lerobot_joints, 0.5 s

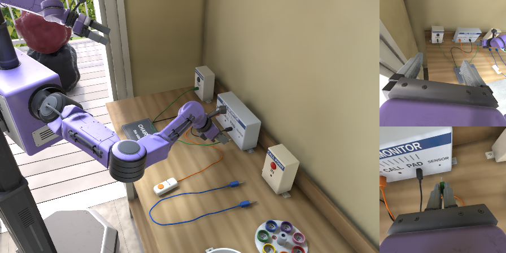R joints 129 95 41 109 33 62 39, 533 -534 63, 60 -29 -74, -43 -90 0, 12. L joints 154 51 59 133 78 40 43, 447 30 341, 64 -58 -50, -67 -74 0, 94. Torso joints 723. Camera -265 -1040 852, 60 51 -62, 66 -75 2
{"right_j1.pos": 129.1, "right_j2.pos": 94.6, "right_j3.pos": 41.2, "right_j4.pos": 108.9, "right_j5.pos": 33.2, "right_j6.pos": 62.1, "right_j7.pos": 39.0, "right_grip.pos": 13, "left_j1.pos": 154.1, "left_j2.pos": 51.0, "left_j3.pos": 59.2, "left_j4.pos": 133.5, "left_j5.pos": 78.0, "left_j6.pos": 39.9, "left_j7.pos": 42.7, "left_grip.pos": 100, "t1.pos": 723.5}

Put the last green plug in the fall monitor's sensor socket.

{"right_j1.pos": 128.9, "right_j2.pos": 91.1, "right_j3.pos": 40.2, "right_j4.pos": 105.6, "right_j5.pos": 35.9, "right_j6.pos": 59.4, "right_j7.pos": 40.3, "right_grip.pos": 0, "left_j1.pos": 154.0, "left_j2.pos": 51.0, "left_j3.pos": 59.2, "left_j4.pos": 133.4, "left_j5.pos": 78.0, "left_j6.pos": 39.8, "left_j7.pos": 42.6, "left_grip.pos": 100, "t1.pos": 723.5}
